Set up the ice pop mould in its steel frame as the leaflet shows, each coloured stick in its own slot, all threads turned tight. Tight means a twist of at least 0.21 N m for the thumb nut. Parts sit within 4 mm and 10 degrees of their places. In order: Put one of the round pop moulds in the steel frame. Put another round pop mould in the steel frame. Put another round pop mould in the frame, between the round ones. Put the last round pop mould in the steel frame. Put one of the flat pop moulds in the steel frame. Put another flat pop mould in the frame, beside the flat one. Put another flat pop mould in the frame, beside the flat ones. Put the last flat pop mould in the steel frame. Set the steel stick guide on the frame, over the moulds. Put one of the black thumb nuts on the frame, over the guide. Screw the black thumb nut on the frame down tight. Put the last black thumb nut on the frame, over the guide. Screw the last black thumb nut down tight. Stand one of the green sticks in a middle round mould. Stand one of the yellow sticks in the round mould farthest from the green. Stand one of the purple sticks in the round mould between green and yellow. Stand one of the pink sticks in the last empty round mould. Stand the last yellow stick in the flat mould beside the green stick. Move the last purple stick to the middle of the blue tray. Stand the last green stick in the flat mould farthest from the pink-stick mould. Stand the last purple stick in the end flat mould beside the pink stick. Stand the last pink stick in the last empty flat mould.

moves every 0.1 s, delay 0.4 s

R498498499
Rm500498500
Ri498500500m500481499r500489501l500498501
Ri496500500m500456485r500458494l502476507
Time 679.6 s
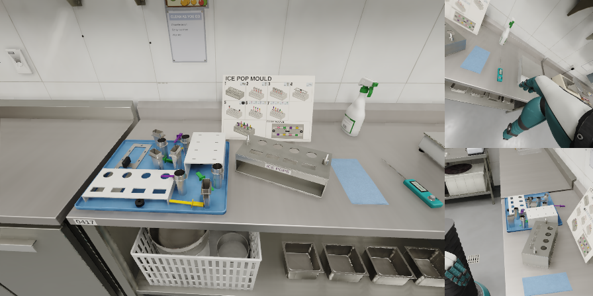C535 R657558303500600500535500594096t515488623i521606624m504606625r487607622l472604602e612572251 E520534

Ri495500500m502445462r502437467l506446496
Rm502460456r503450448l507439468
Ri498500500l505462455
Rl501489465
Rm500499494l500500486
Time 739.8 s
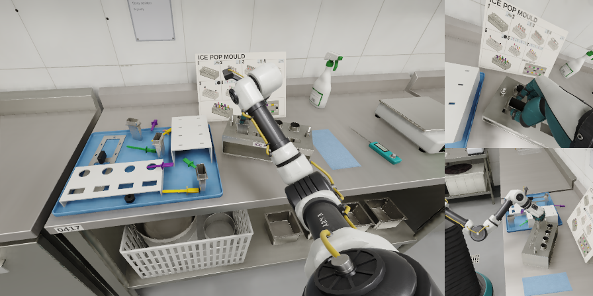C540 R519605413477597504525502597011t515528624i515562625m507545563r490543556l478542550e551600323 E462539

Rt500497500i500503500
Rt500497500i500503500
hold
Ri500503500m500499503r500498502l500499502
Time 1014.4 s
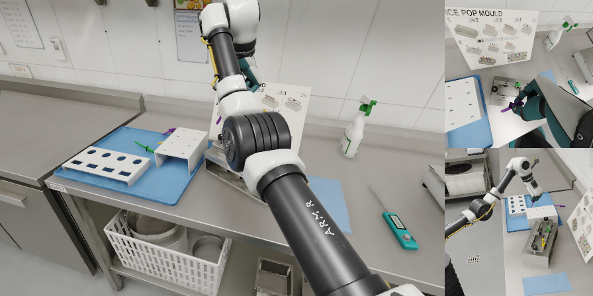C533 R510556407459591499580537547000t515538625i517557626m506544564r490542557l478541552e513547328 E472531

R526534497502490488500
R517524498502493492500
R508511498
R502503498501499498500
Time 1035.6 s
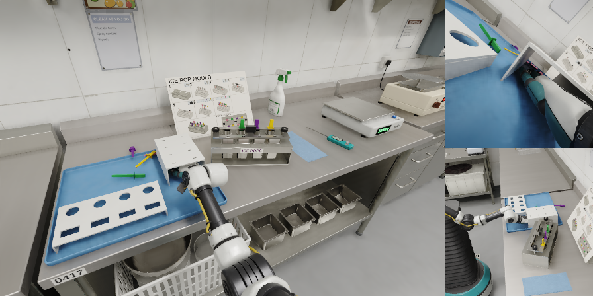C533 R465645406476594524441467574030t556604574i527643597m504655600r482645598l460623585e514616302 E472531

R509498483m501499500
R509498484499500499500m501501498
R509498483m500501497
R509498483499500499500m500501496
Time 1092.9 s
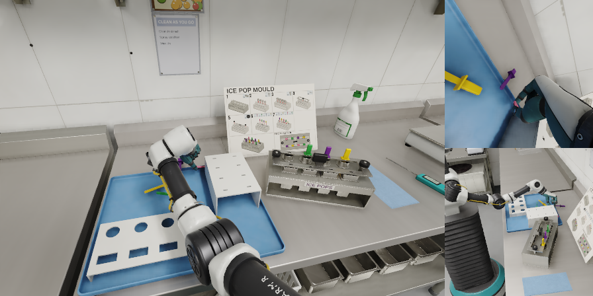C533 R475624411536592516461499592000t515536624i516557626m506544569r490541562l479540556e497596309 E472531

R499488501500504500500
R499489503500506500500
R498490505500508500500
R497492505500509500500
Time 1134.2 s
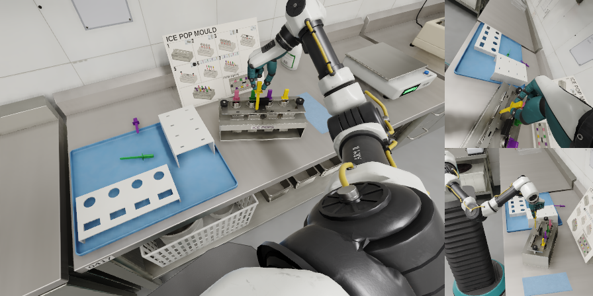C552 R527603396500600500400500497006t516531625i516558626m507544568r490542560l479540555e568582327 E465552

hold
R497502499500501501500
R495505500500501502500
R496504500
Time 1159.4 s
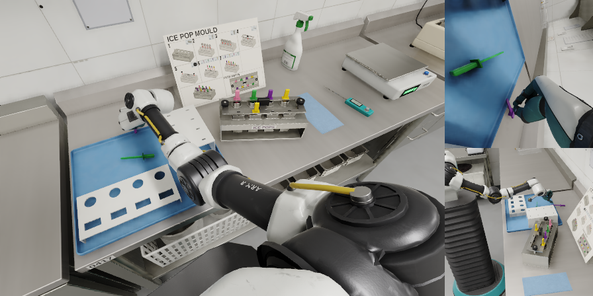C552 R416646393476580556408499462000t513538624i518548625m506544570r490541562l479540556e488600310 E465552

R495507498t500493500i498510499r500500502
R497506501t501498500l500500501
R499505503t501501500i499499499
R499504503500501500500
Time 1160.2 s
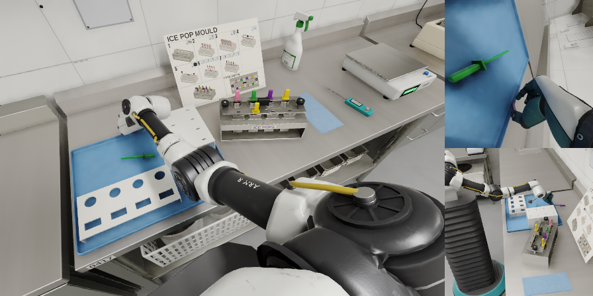C552 R414653394479580556407500464014t514527624i516567626m507543574r491540565l478539559e486596312 E465552

hold
hold
hold
Rt500504500i500498500
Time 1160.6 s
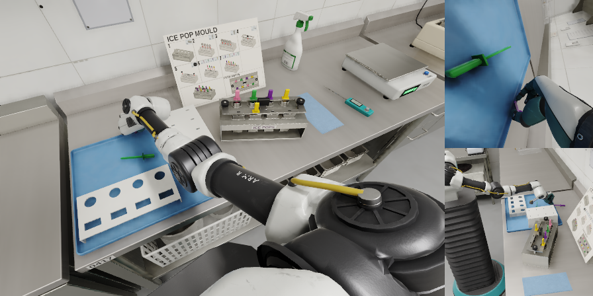C552 R413654395479580556406500465012t514528624i515566625m507543574r491540566l478539559e484590315 E465552

Rt501505500i501497501
Rt500505500
Rt500505500i500496500
R501502500t500503499i500496499
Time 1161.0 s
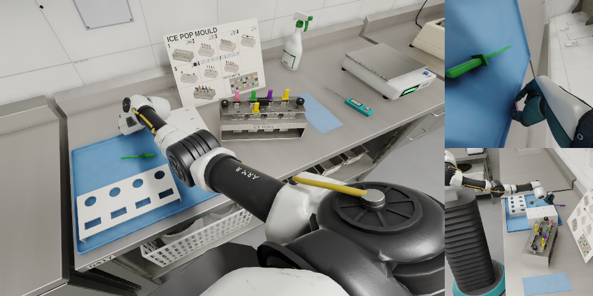C552 R412654396478580556407500464012t514528625i515566625m507543574r491540566l478539559e484589316 E465552

Rt501513496i502485495m500500499r500500499l501500499
Rt503523491i505475490m500500497r500500497l501500497
Rt504531485i506470484
Rt505531484i504470483m500500497r499500497l501500497
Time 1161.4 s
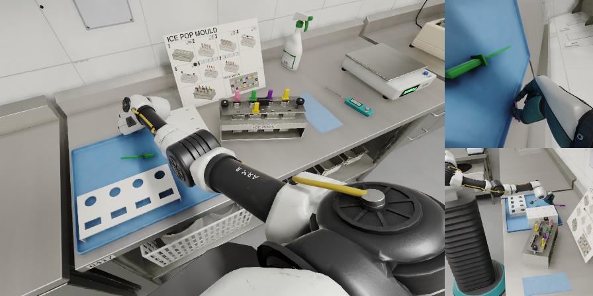C552 R412654396478580556407499464005t515534625i515564626m507543574r491540566l478539559e484589316 E465552

Rt507528486i500472484m500500497r499500497l500500498
Rt511525488i503473486m500500497l500500498
Rt513524489i504476488m500500497r500501497l500500498
Rt513521490i503478490m500500497l500501498
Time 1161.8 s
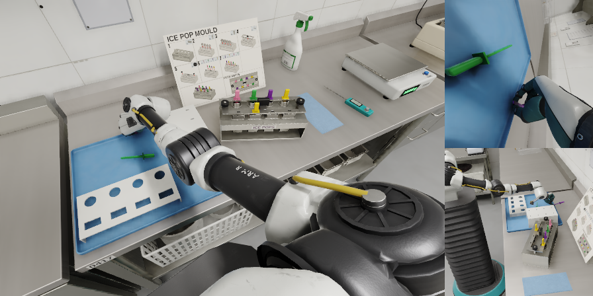C552 R413655396479580556406500465000t511540622i520556624m507543571r491540563l479539557e484589316 E465552

Rt513519492i503481492m500500497r500501497l500501498
Rt512513495i501486495m500500497r500501497l500501498
Rt509512496i499485494m500500497l500501498
R500496497i497484493m500501498r500501498
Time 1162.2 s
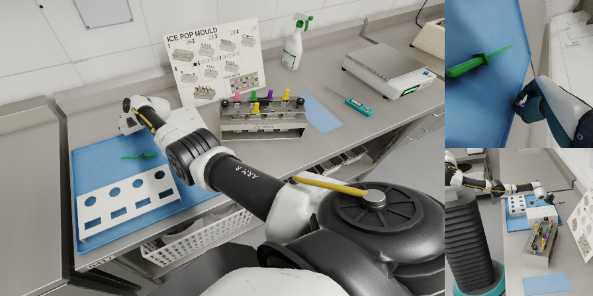C552 R413655396479580556406500465000t509540622i517557624m507544567r490541559l479539554e484589316 E465552

R501493496t505512496i500485494r500501499l500501499
R501491496t502514495
R501491496t501516494i502484494
R501490497t500517493i503484493
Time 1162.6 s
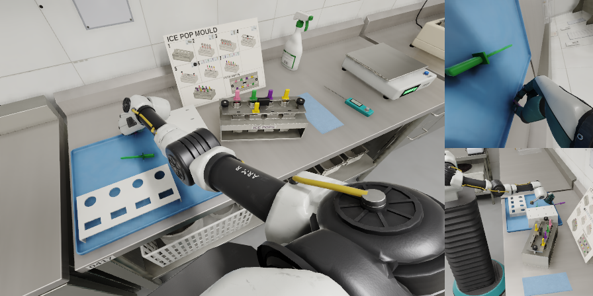C552 R413655396479580556406500465000t518538623i518558625m507544563r490542556l478541551e484589315 E465552

R501491496t499518493i503482493
R501491497
R500491497
hold
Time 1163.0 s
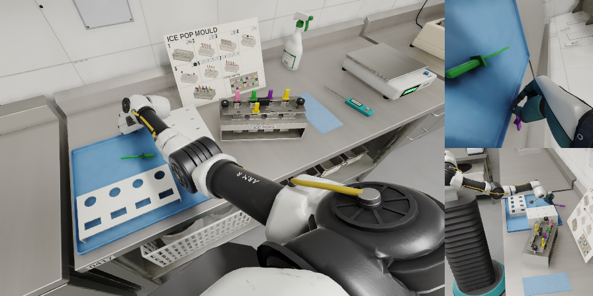C552 R413652395479580556406500465000t520538624i516557625m507545563r490542556l478542551e485594312 E465552

R500496498t499516494i503482493
hold
Rt499514495i503483494
Ri503484494
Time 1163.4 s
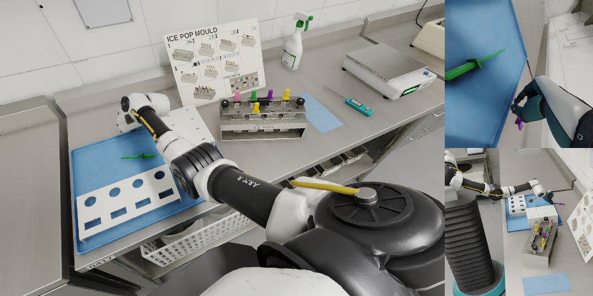C552 R413649394479580556406500465000t519539623i516558625m507545563r490542556l478542551e486596311 E465552

Rt500513495i503485494
Rt500512496i502487495
Rt500511496i502488495
Ri501489496
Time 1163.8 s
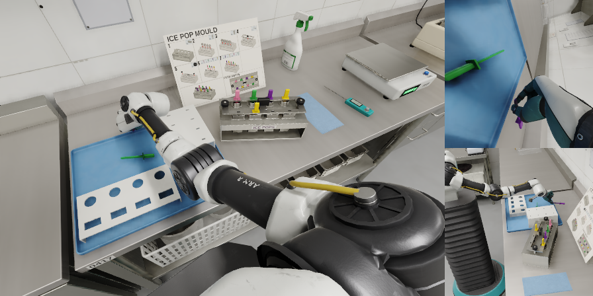C552 R413649394479580556406500465000t518538624i516557625m507545563r490542556l478542551e486596311 E465552

R504492497
R510484495t501513495i502487495
R515478494
R517475493
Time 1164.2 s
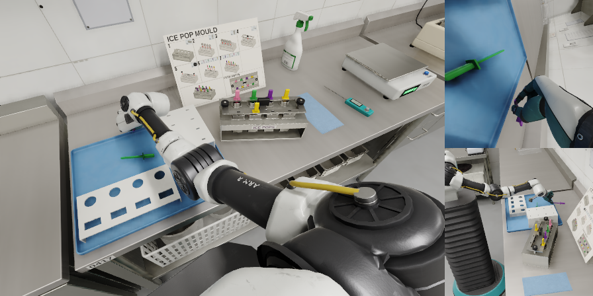C552 R413649394479580556406500465000t517537624i516557625m507545563r490542556l478542551e486596311 E465552

R517474493500500499500t501514495i503486494
R517475494i503485494
R518476494t501515494
R520477493500500499500t501517493i502483493
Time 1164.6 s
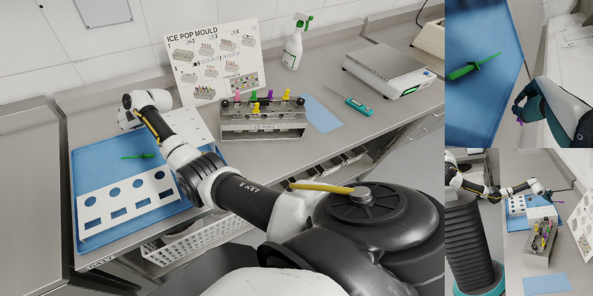C552 R418643393479580556406500465000t516538624i516557625m507545563r490542556l478542551e490603307 E465552

R524481491i502482493
R529485490500500499500t502518493
R532491489
R534495489500500498500t503516494
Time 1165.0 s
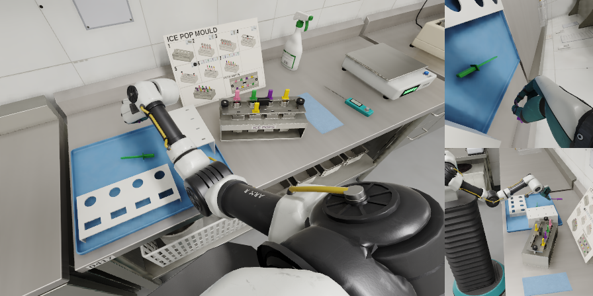C552 R426633390479580556406501465000t516538623i517557625m507545563r490542556l478542551e494607306 E465552

R535498489t503515494i502483493
R535499488t503514495i502485494
R535500488500500499500
R535500488t502513495i503486494
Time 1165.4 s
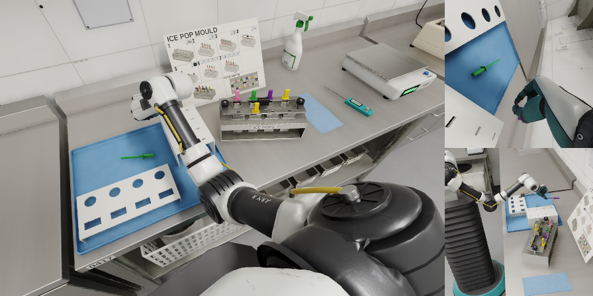C552 R438628387480580556406502465000t515538623i516557625m507545563r490542556l478542551e502614303 E465552

R533501489499500498500
R530502490
R520506493t502517494i502484494
R510511496t503520492i503481492
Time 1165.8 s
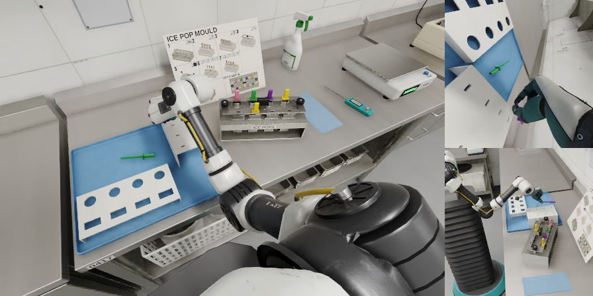C552 R453628382482580557406504465000t516538624i516557625m507545563r490542556l478542551e516620301 E465552

R502509498i503480492
R500503498t503518493i499480491
Rt502511495i492491495
Rt502503499i494498499
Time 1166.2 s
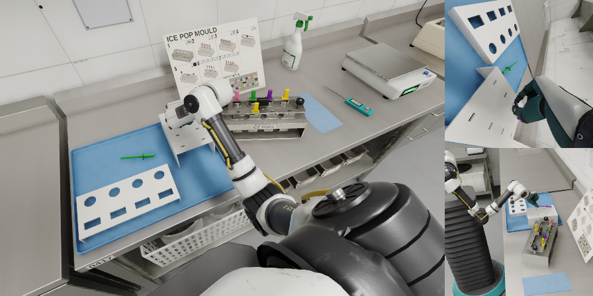C552 R463631379483581556406505465000t516538623i518557625m507545563r490542556l478542551e526622300 E465552

Rt502488505i494510504m500499511r500498510l501497509
Rt505487506i498511505m500499510r500498509l501497508
Ri498510504m499500509
Rr500500502
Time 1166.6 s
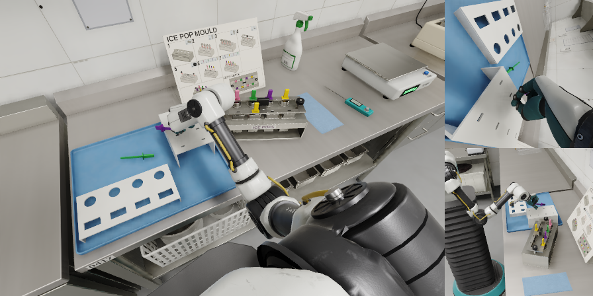C552 R464633379483581556407505465000t511550619i521546621m507545563r490542556l478542551e527622299 E465552

Ri499502500r500500502l500500501
Rt501499500
hold
hold
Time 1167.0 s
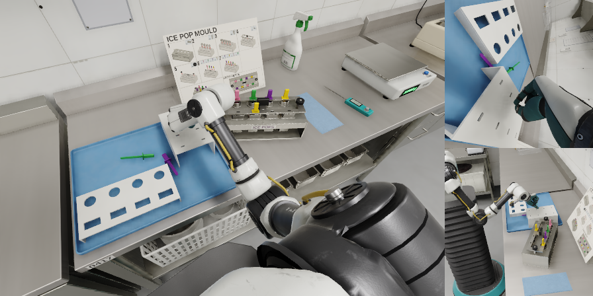C552 R464633379483581556407505465000t514539624i517556626m506544573r490540564l479539559e527622299 E465552

R497495501498506502500t500490500i499509500
R495492504495512503500
R492489507493517505500i499508500
R491489508493519505500
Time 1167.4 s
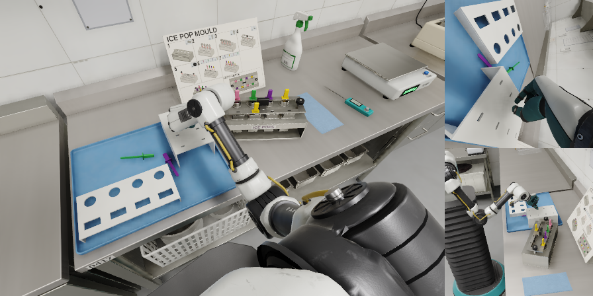C552 R464633379483581556407505465000t515537624i516557626m506544574r490540566l478539560e527622299 E465552

R492489507494518505500
R494491504495514504500
R497494502497508502500
hold
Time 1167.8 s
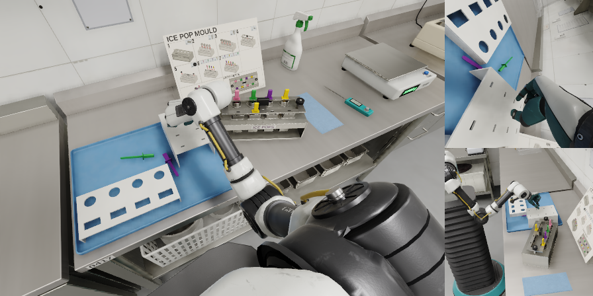C552 R462629382490585551401496486012t515528624i515565625m506544574r490540566l478539560e521622299 E465552

hold
hold
hold
hold
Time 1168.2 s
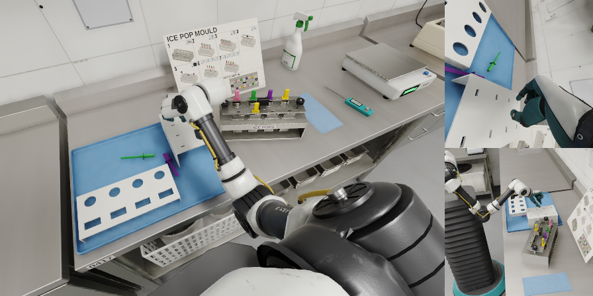C552 R460628383493588548400492500013t515527624i515566625m506544574r490540566l478539560e518621299 E465552

hold
R499499498
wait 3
B496502502
B486508508
B473515516
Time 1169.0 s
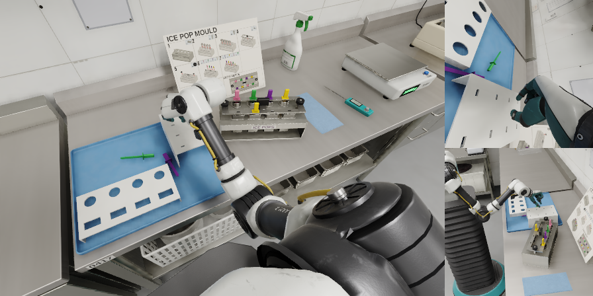C552 R460628383493587548400492500013t515527624i515566625m506544574r490540566l478539560e518621299 E465552

B463520522
B457523524
B459522523
B467518519
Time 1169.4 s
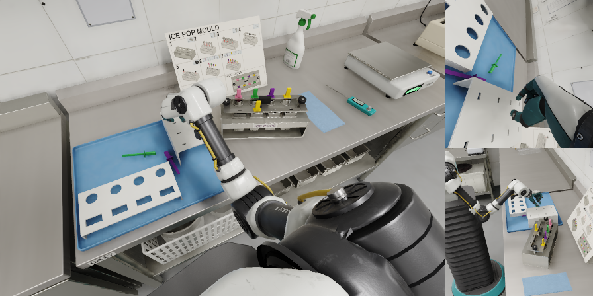C552 R460629381493588547400492500013t515527624i515566625m506544574r490540566l478539560e518621295 E465552

B479511512
hold
hold
hold
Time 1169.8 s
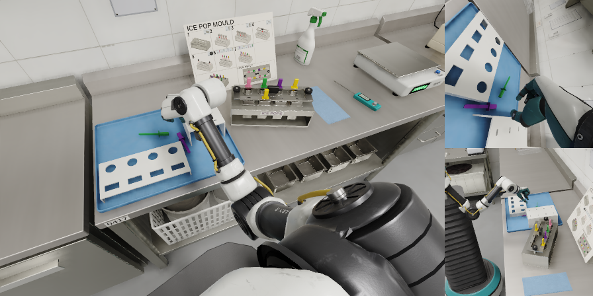C551 R460627384493587549400492500013t515527624i515566625m506544574r490540566l478539560e518622302 E465552

hold
hold
hold
hold
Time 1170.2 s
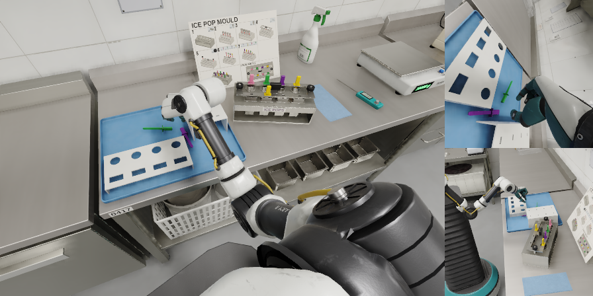C552 R460628383493588548400492500013t515527624i515566625m506544574r490540566l478539560e518621299 E465552

hold
hold
R497502503497506502500
R494504505494513505500
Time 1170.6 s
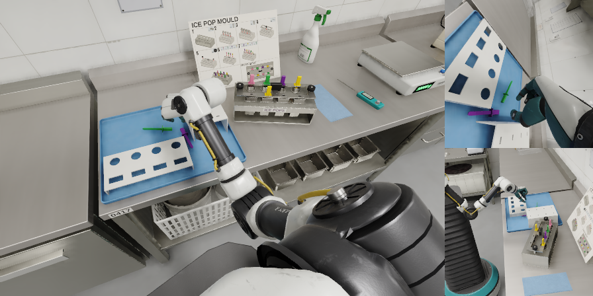C552 R460628383493587548400492500013t515527624i515566625m506544574r490540566l478539560e518621300 E465552

R492506507491518507500
R492506509490521507500
R492507510490523508500
R491508510490523508500
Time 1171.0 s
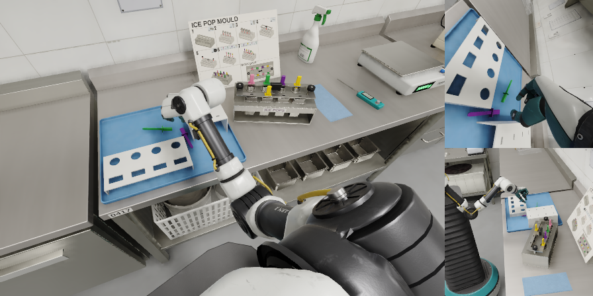C552 R459629384494589545401489509013t515527624i515566625m506544574r490540566l478539560e516621299 E465552

R492508510489523508500
R492507510489522508500
R492508511490523508500
R492509511490523508500
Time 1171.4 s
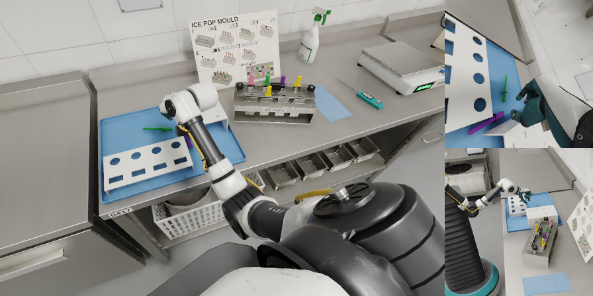C552 R456633389496595532411482542013t515527624i515566625m506544574r490540566l478539560e511620298 E465552

R492508510490523508500
R493508510490523508500
R493508510489523508500
R493508510489523508500
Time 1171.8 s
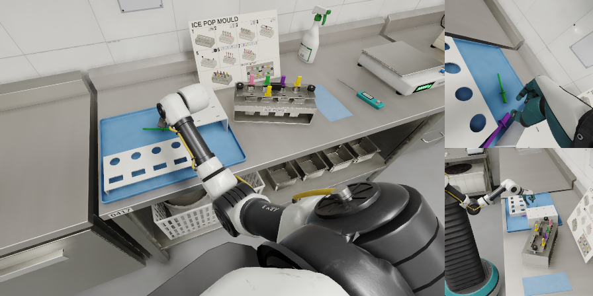C552 R453638393492598518432482571013t515527624i515566625m506544574r490540566l478539560e505618300 E465552

R493508510490523508500
R493508510490522508500
R494507508491519507500
R496504506493515505500
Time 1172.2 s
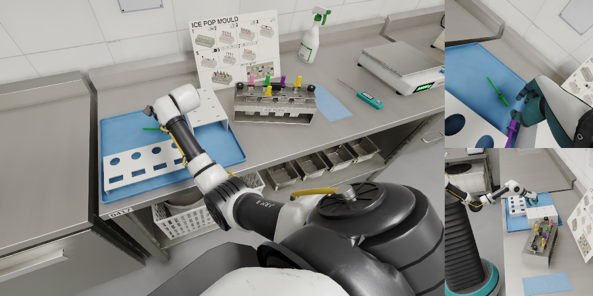C552 R450642397485599505461489591013t515527624i515566625m506544574r490540566l478539560e501614303 E465552

R498502502496508503500
R499499500499503501500
hold
hold
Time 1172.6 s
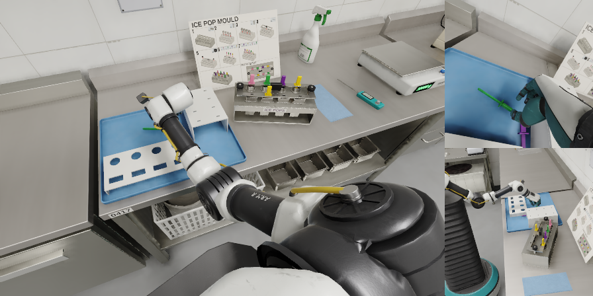C552 R447645401475597498488499599013t515527624i515566625m506544574r490540566l478539560e497609306 E465552

hold
hold
hold
R498507498501499501500
R497516498502499502500
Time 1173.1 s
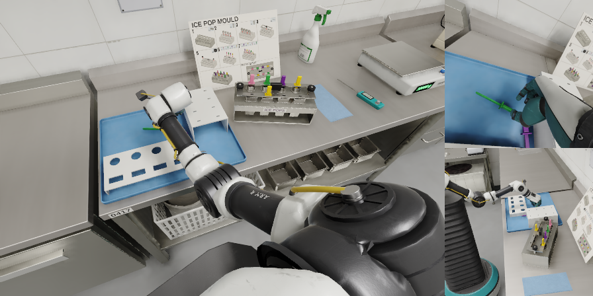C552 R447646402474597497491500600013t515527624i515566625m506544574r490540566l478539560e497609307 E465552

R496520497
R495517498
R495514498
R496510498
R498505498
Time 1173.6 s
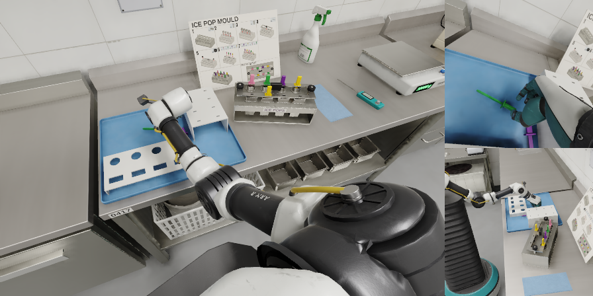C552 R446651401473596498490499599013t515527624i515566625m506544574r490540566l478539560e497610306 E465552

hold
hold
Rt500505500i500495500
hold
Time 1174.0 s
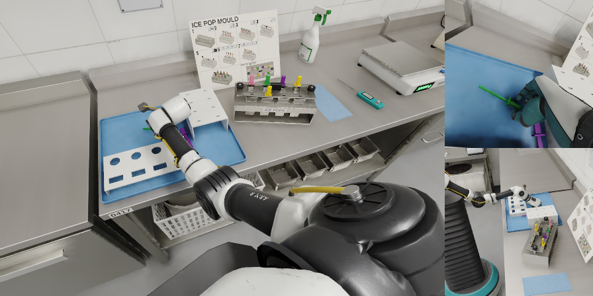C552 R444657401473596499490499599013t515527624i515566625m506544574r490540566l478539560e496609306 E465552

Rt500505500i500494500
Rt500505500i501494500
Ri501494500
Rt500505500i501494500
Rt499505500i500494500
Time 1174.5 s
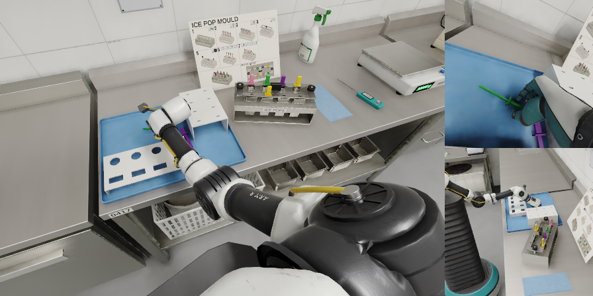C552 R444657401473596499490499600007t515531624i515562626m506544574r490540566l478539560e496609306 E465552

Rt499503500i500496500
R499499499t500505498i501495498r500500499
Rt501509497i502491496m501500497r500500497l501501498
Rt501513495i502488495
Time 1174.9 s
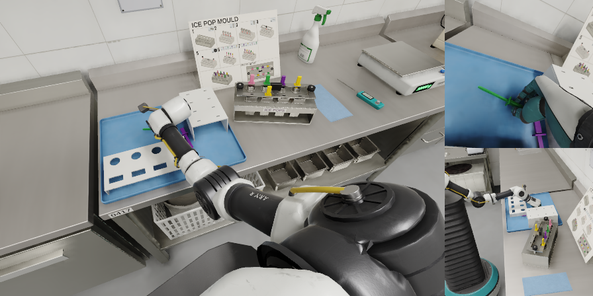C552 R444657401473596499490499600000t516535625i516556626m506544574r490540566l478539560e496609306 E465552

Ri502491496m500500497r500500497l501501497
Rt501513496i501492496m500500497r500500497
Rt501509497i501496497m500500497r500500497l500500498
Rt501511497i501495497m500500497r500500497l500500498
